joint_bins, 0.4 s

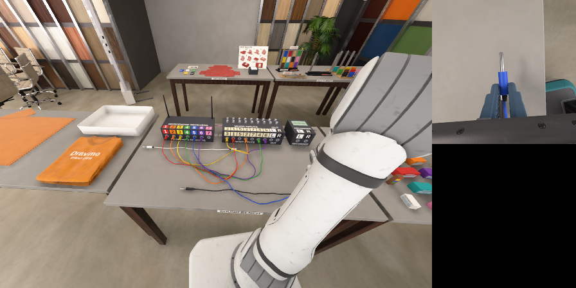R joints 50 10 135 -37 25 79, 274 -342 914, -5 -34 -94, -99 12 0, 13. Torso joints 452. Base. Camera 6 140 1490, 73 -10 -68, -13 -99 0

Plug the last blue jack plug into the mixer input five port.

94 123 131 134 121 100 1 128 128 128 128
